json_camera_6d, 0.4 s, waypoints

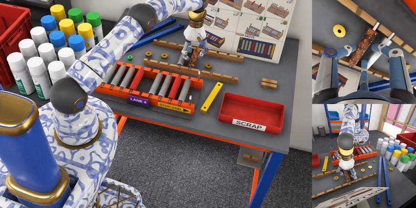R 158 -213 1558, -2 72 70, -96 -21 19, 47, tips 0 -30 147, 26 15 146, -29 18 147. Base. Camera 1077, -1 -66 -75
{"arm": {"position": [0.158, -0.213, 1.558], "rotation": [-0.281, 0.664, -0.693, -0.959, -0.210, 0.188], "gripper": 0.047, "thumb": [0.000, -0.030, 0.147], "index": [0.026, 0.015, 0.146], "middle": [-0.029, 0.018, 0.147]}, "base": [0.000, 0.000, 0.000]}

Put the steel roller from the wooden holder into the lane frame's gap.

{"arm": {"position": [0.158, -0.214, 1.557], "rotation": [-0.280, 0.662, -0.695, -0.960, -0.211, 0.187], "gripper": 0.044, "thumb": [0.000, -0.030, 0.146], "index": [0.026, 0.015, 0.146], "middle": [-0.026, 0.015, 0.146]}, "base": [0.000, 0.000, 0.000]}
